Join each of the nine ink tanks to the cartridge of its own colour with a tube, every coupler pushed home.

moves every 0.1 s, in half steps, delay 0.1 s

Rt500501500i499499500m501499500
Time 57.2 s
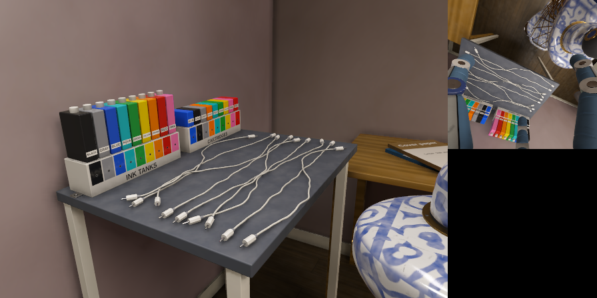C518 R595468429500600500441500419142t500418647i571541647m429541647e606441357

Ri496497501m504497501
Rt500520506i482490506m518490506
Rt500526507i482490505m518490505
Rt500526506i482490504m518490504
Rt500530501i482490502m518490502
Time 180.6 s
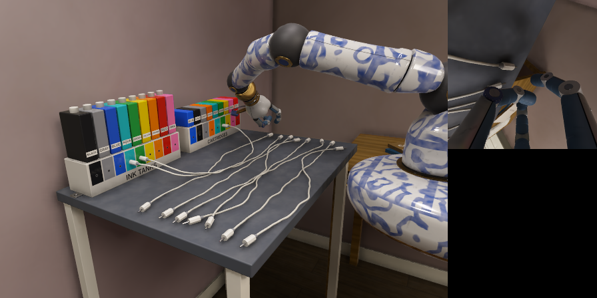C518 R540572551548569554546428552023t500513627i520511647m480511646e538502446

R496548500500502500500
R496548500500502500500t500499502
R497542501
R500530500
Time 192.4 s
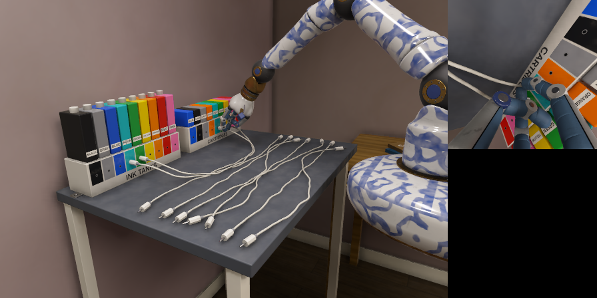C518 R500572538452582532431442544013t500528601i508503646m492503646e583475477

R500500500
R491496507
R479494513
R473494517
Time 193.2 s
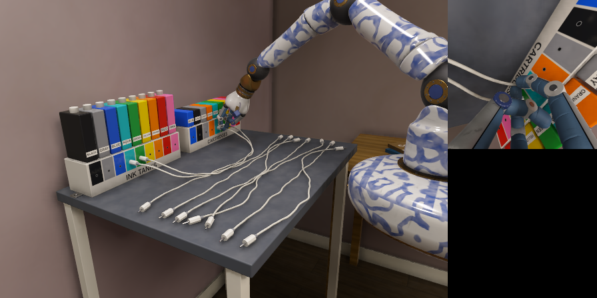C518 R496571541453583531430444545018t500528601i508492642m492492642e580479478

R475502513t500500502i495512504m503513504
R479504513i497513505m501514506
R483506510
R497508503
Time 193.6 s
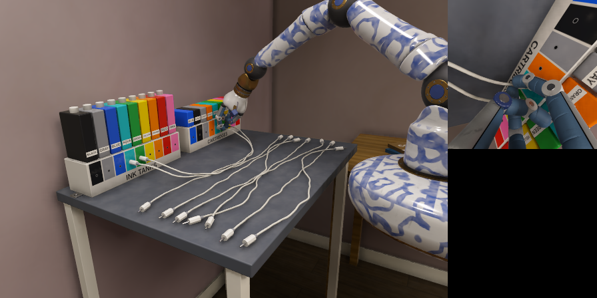C518 R495570542453583531430444545022t500528602i508488641m491488641e580480478

R512508492
R522508483
R527508481t500500498i494511500m508511500
R521506487i492510497m513508496
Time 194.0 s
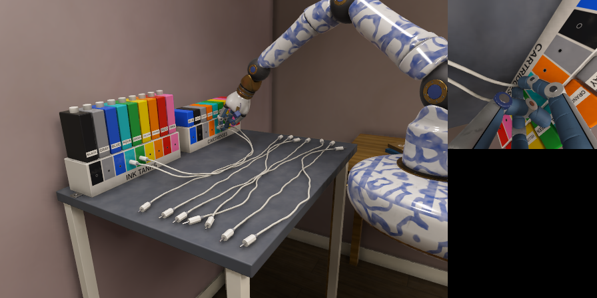C518 R498571540452582532431443544015t500528602i507499645m490499646e582477477

Rt500500499i489507495m518504492
Rt500500501i488501493m519497490
Rt500500502i485495491
Ri485491490
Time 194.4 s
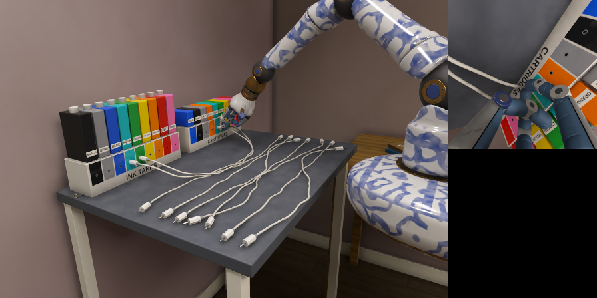C518 R501572538452582532431443544019t500528601i508509647m493510647e583475476

hold
Rt500491515i507505499m493504499
Rt500488520i506506499m493505499
Rt500487519i506507499m493505499
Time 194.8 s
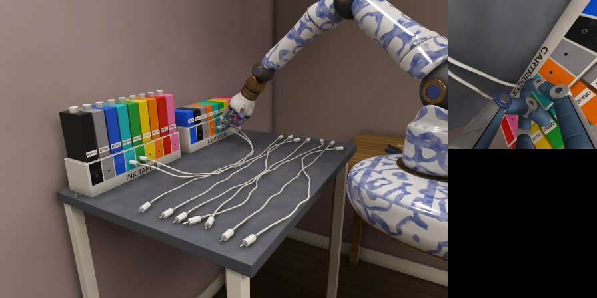C518 R500572538452582532431443544018t500524611i509509645m491511646e583475476

Rt500491512i509505501m491505501
Rt500495507i507501502m493500501
Rt500497504i505498502m495498501
Rt500498503m498497500
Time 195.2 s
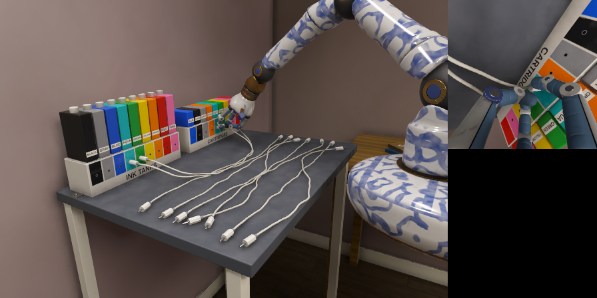C518 R501572538452582532431443544023t500513627i518514646m483515647e583475476

Ri500498500m499498500
hold
Rt500501497
hold
Rt500501497
hold
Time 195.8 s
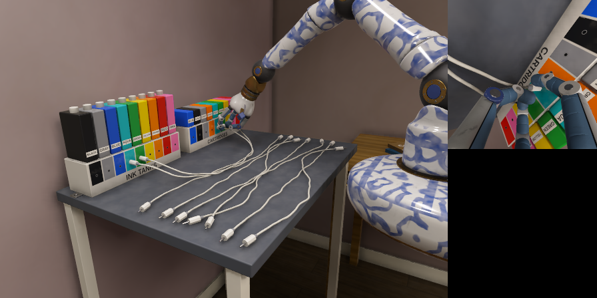C518 R501572538452582532431443544023t500512627i520512647m480512647e583475476

R508492497500506500500
R522476489502516501500
R532466485503526503500
R535468488503534503500
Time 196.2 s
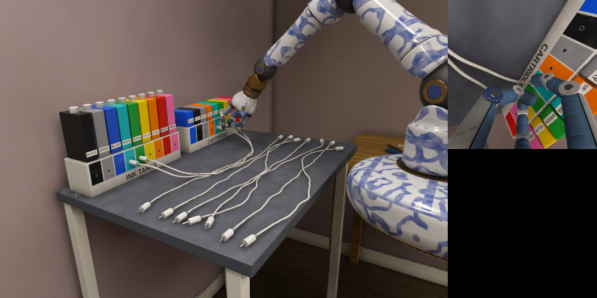C518 R504568536455581537437441550023t500512626i520512647m480512647e582469470

R537476494503538503500
R538480496504538502500t500500501
R539482499504540502500
R540484502506540502500t500500501
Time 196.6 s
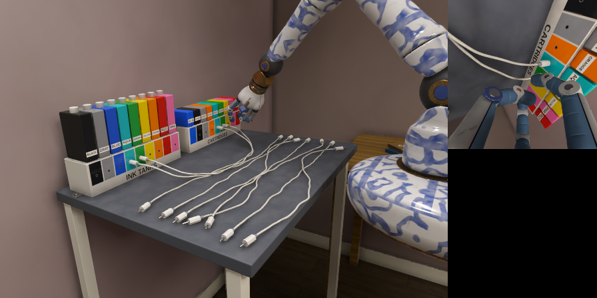C518 R513563536465579550455439565023t500512627i520512647m480512647e574462455

R540488503506540502500t500499502
R542490504506540500500
R541494506504540500500t500499502
R541494506506538500500t500500501
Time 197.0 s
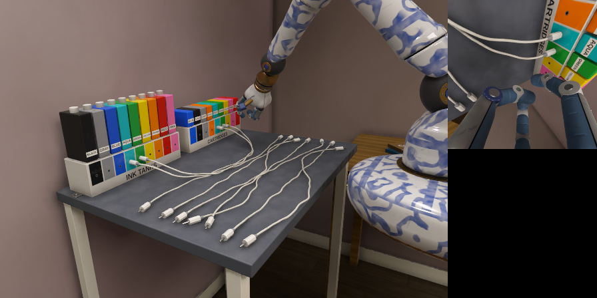C518 R521561536477577560473436572022t500511629i520512647m480512647e566461445

R543498507507538499500t500501498
R540498508507540499500t500501497
R540500508505540498500
R540500508504540500500t500500498
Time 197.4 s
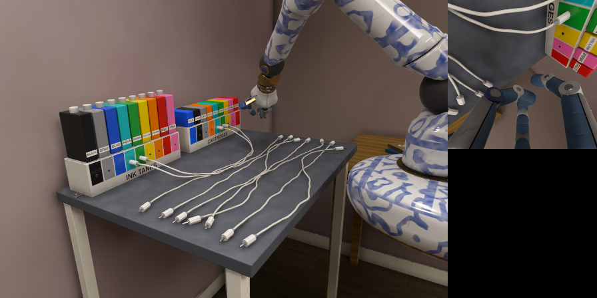C518 R530560538495574567494433574023t500512627i520512647m480512647e556466434

R540502508507538499500t500500499
R540504508507538499500
R540508508505538498500
R540512508505540498500e465550496
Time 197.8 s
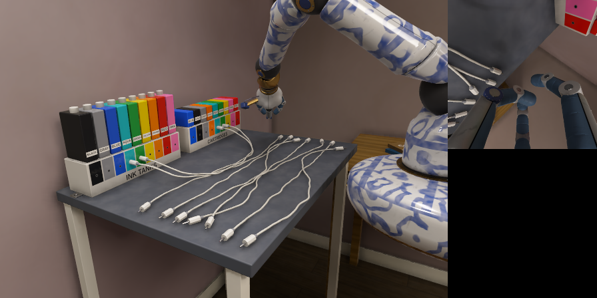C518 R539561540514572568515430570023t500512626i520512647m480512647e547474428

R536522508505538498500t500500501e467554502
R529534508503534497500
R520532504503524497500t500500501
R510516502t500500501
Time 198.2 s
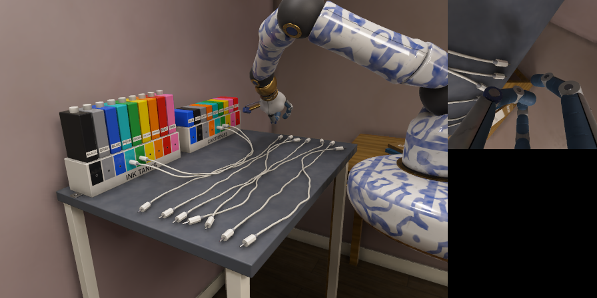C518 R547567541534569564532428561023t500512627i520512647m480512647e539488429

Rt500499502
R500500500500502500500
Rt500499502
R500500500t500500501
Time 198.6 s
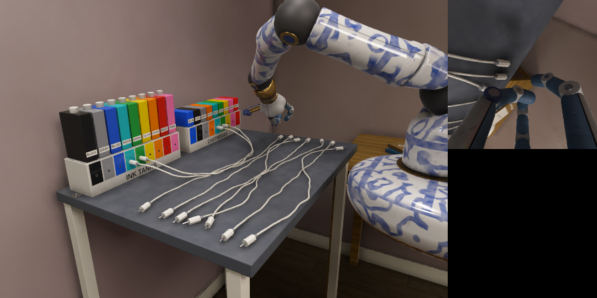C518 R548568541535569564533427560022t500511629i520512647m480512647e538489429

R500512500t500501498
R500534500t500501497
R500554500
R500562500500498500500
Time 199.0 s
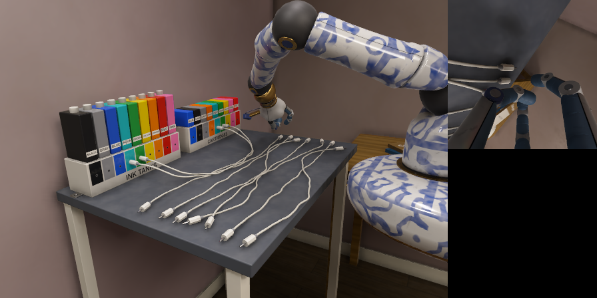C518 R548572541535569564533427560023t500512627i520512647m480512647e537491430

R500558500t500500499
R501546498
R503528499
R500512500
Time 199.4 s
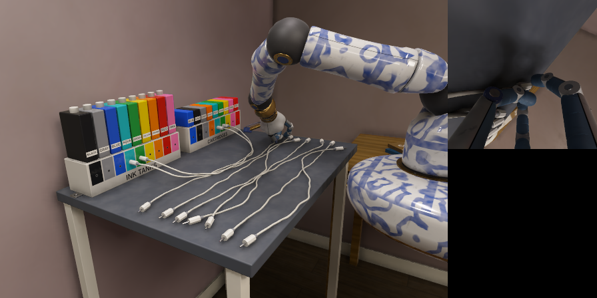C518 R548583541535568564532427560023t500513625i520512647m480512647e535499431

Rt500499502
R502506501
hold
Rt500498503
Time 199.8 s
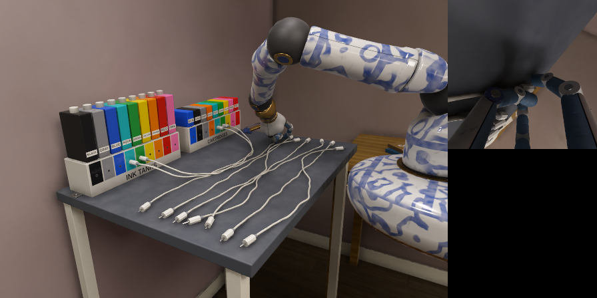C518 R548584541534569564533428561024t500514625i520512647m480512647e535499432

hold
Rt500497503
Rt500497503
Rt500498502i492495500m508495500
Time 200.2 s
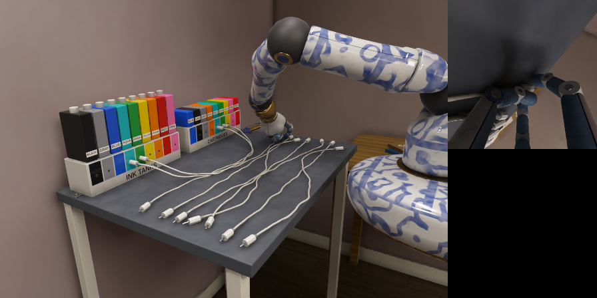C518 R548584541534569563533428561024t500514627i520512647m480512647e535499432

Rt500496500
Rt500490504i491495500m509494500
Rt500490504i490494498m510494498
Rt500490504i489494497m511493497
